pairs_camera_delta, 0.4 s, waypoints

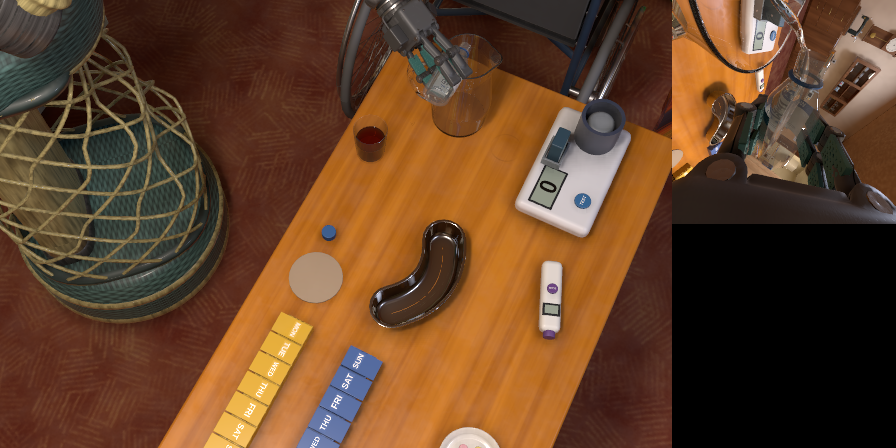R 199 -255 1622, 59 80 -1, 34 -26 -90, 48. Camera 2389, -4 -41 -91

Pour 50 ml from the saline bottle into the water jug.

position x=+3 y=+0 z=-1 rotation rx=-2.7 ry=-3.7 rz=+0.3 grip=-9
